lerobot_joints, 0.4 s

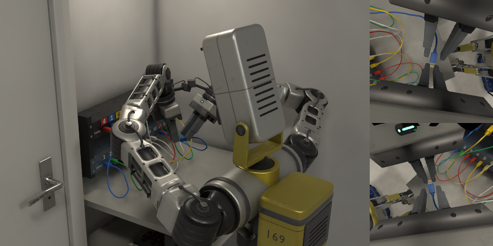R joints 117 72 -91 119 118 -68 -12, 399 -184 211, 30 56 -77, 88 -47 0, 25. L joints 108 -11 -78 53 111 -98 -48, 419 -147 206, -11 -21 -97, -88 47 0, 10. Torso joints 324. Base. Camera -525 983 832, 58 -73 -37, -78 -63 0
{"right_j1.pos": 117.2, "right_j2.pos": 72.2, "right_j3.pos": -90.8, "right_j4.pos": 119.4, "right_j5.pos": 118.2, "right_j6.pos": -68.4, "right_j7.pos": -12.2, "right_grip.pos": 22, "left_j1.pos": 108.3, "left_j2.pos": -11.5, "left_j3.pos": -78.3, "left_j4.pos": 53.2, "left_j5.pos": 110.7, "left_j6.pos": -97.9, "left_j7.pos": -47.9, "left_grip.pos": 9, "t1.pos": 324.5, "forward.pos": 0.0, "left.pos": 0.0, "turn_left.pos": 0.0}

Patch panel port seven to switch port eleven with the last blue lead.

{"right_j1.pos": 115.5, "right_j2.pos": 71.6, "right_j3.pos": -89.9, "right_j4.pos": 119.5, "right_j5.pos": 117.2, "right_j6.pos": -67.7, "right_j7.pos": -11.7, "right_grip.pos": 0, "left_j1.pos": 108.3, "left_j2.pos": -11.5, "left_j3.pos": -78.2, "left_j4.pos": 53.1, "left_j5.pos": 110.7, "left_j6.pos": -97.9, "left_j7.pos": -47.9, "left_grip.pos": 0, "t1.pos": 324.0, "forward.pos": 0.2, "left.pos": 0.0, "turn_left.pos": 0.0}
